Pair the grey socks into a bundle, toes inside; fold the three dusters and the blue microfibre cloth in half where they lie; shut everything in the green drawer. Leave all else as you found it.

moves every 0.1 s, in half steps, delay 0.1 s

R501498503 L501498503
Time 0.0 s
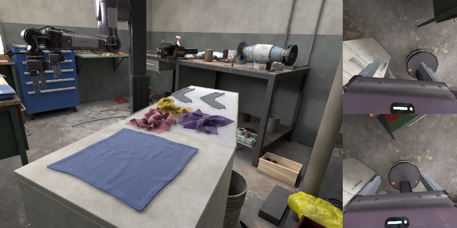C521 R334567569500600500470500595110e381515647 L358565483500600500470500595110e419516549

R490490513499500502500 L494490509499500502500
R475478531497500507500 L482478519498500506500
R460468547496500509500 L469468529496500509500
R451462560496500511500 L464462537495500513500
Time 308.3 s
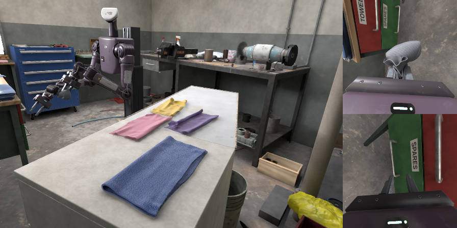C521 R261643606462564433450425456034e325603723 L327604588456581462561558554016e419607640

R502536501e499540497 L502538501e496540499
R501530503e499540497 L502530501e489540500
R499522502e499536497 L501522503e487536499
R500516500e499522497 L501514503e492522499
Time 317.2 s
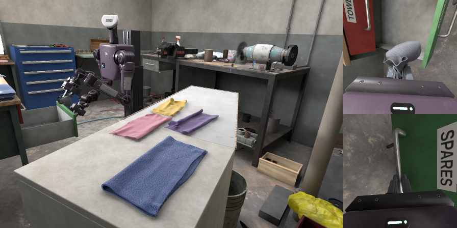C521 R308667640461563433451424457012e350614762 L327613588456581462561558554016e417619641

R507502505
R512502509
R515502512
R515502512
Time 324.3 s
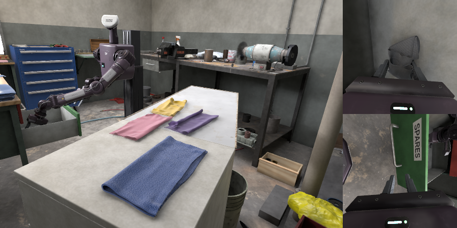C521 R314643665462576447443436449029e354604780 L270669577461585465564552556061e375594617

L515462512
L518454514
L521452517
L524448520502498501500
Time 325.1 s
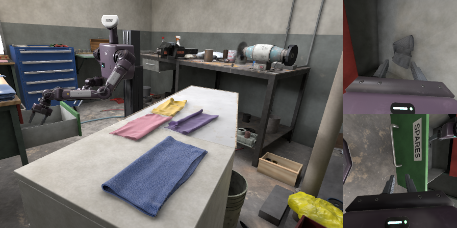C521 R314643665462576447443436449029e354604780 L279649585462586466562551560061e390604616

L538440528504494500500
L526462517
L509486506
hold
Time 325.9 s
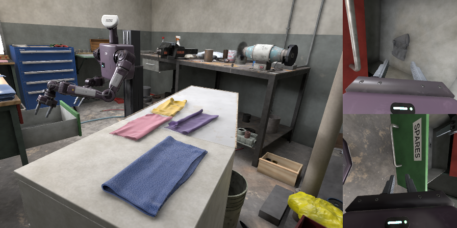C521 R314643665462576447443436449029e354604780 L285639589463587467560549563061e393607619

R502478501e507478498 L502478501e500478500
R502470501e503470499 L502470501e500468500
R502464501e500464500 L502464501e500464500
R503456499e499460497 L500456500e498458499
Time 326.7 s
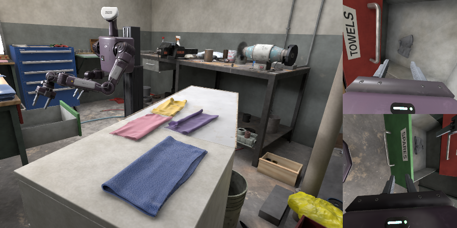C521 R314627665462576447443435449029e354591779 L285622589463587467560550563061e392594619

R500460500e501462498 L503460499e500460500
R502458501e501462498 L502458501e500458500
R502460501e500460500 L501460503e499458497
R503460499e498460499 L502460501e499458497
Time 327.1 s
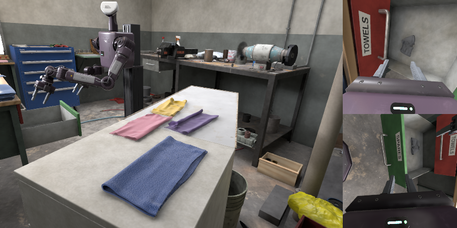C521 R314618665462576447443436449029e354582779 L285613589463587467560549563061e392585619

R502458501e499460497 L503456499e500458500
R502458501e501460498 L503458499e500458500
R502456501e501460498 L502458501e498458499
R502458501e501460498 L502458501e498458499
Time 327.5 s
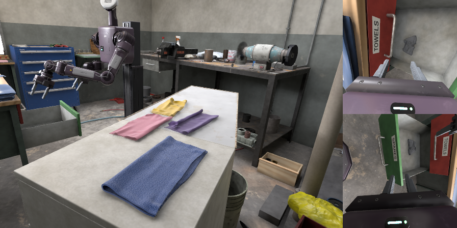C521 R314609665462576447443436449029e354573779 L285604589463587467560549563061e393576619

R503458499e499460497 L500456500e498458499
R502460501e499460497 L502458501e498458499
R502458501e500460500 L502458501e498460499
R502458501e501460498 L502458501e500460500
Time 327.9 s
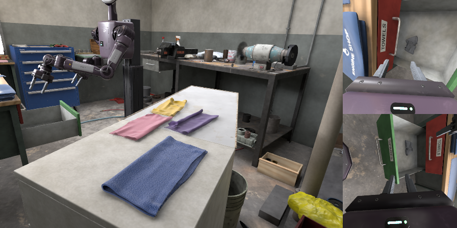C521 R314598665462576447443435449029e354561779 L285594589463587467560549563061e392564619

R502458501e501460498 L502458501e500458500
R502458501e501460498 L502458501e499458497
R502458501e499460497 L502458501e499458497
R503458499e499460497 L502456501e498458499
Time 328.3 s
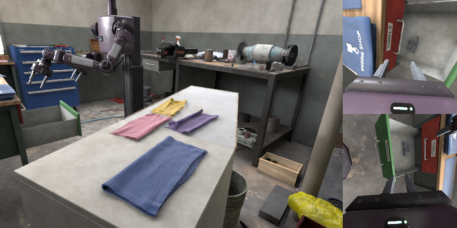C521 R314590665462576447443435449029e354555779 L285586589463587467560549563061e393558619

R503456499e499460497 L502456501e498458499
R502456501e501460498 L502458501e498458499
R502458501e500460500 L502458501e498458499
R502458501e498460499 L502456501e498458499
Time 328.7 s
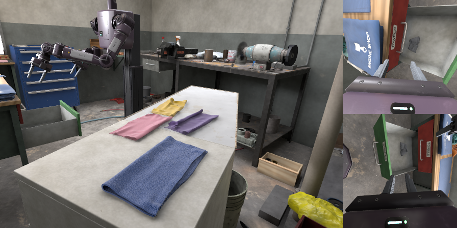C521 R314581665462576447443436449029e354545779 L285577589463587467560549563061e392548619

R502460501e500460500 L502460501e500458500
R502464501e501460498 L502464501e501458498
R504470501e502458501 L502470501e501458496
R504478501e502470501 L502476501e501470498
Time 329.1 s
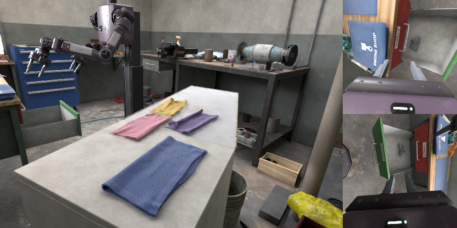C521 R313573665462576447443436449029e354536779 L285569589463587467560549563061e393539619

R503486499e501486498 L502484501e500484500
R503492499
hold
hold
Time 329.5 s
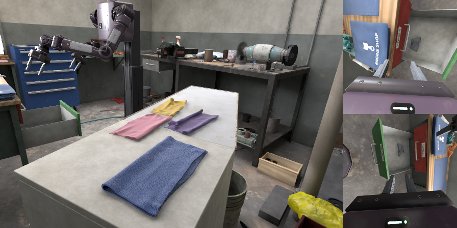C521 R314571665462576447443436449029e355532779 L285566589463587467560549563061e393535619

hold
L512496503505486504494
R502498501 L520496504510472508500
L524496505513468510500
L524496505514468508500
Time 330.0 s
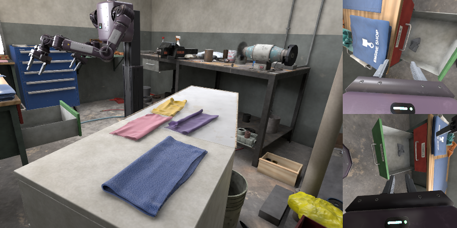C521 R314571665462576447443436449029e355532779 L287566589464587466552548571061e394536620

L523496507512468507500
L524496505512468507494
L524496505514468508500
L524496505513468510494
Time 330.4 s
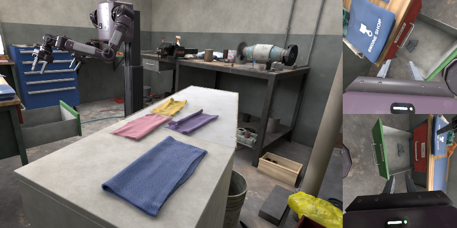C521 R314571665462576447443436449029e355532779 L292565590467589467530543585049e397538622

L521496506512470509500
L524496505512468507497
L522494504514468508500
L522498504514468508500
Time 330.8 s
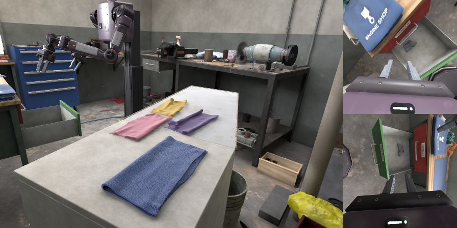C521 R314571665462576447443436449029e355532779 L297565591469590468505535594040e399540625

L521498506512468509500
L524496505512468509500
L524496505512470507500
L524496505512470507500
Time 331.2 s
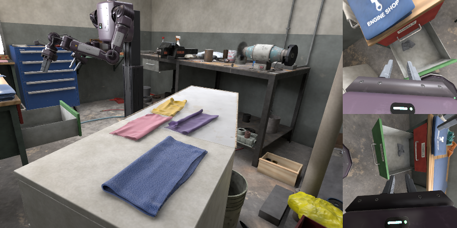C521 R314571665462576447443436449029e355532779 L301565592471591470479524595040e402541627

L521494506514468508500
L524496505514468508500
L522496504512468509500
L524498505512468507500
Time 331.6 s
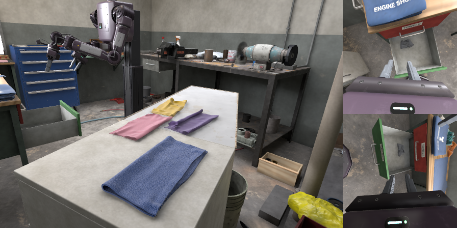C521 R314571665462576447443436449029e355532779 L306564593473592474456512589040e404542629

L523496507514468508500
L521496506512472507500
L514498503507482505500
hold
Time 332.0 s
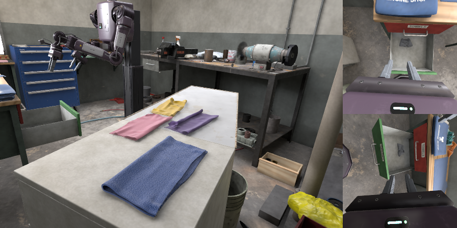C521 R314571665462576447443436449029e355532779 L310563594473593476436501577040e406543630

hold
hold
hold
R499500497499504497500
R495504491496508494500e496510488
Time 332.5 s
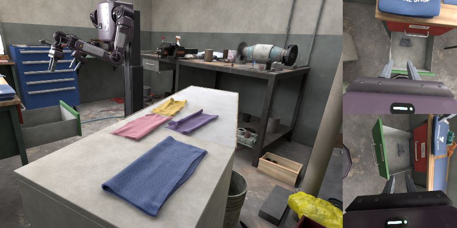C521 R314571665462576447443436449029e355532779 L311564594473593476434500575040e407544630

R489508485495514490500e490516481
R482510480495518485500e488520470
R476510473495524481500e487524461
R471514469494530478500e484528453 L502498501
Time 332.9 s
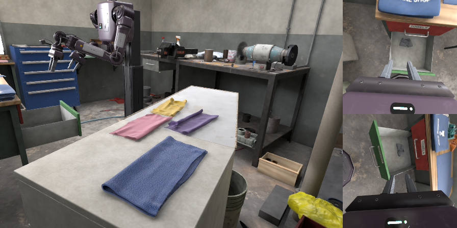C521 R311572661463577448433439458029e353535775 L311563594473593476434500575040e407544630

R469512464492534476500e483530446
R463508462493538474500e479530438
R458504458492544471500e476528430
R457502457492548471500e473526425
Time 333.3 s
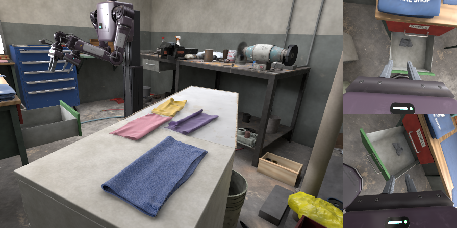C521 R303575654464581453415451481029e349541764 L311563594473593476434500575040e407544630

R455496456492550471500e472522423
R457490457493550469500e470518422
R460484459494552472500e471512420
R461478461495552474500e471506420
